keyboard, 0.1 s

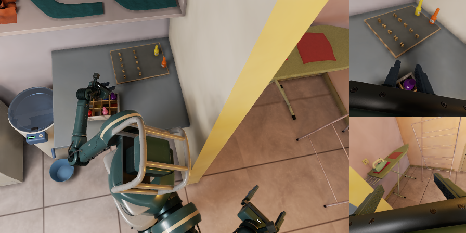R 387 949 123, 65 33 68, 71 5 -71, 110. L -273 1308 779, 44 64 63, 82 0 -57, 32. Base. Camera 1433, 6 91 42, 100 -6 0

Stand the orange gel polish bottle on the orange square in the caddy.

L> d18 r3 w14
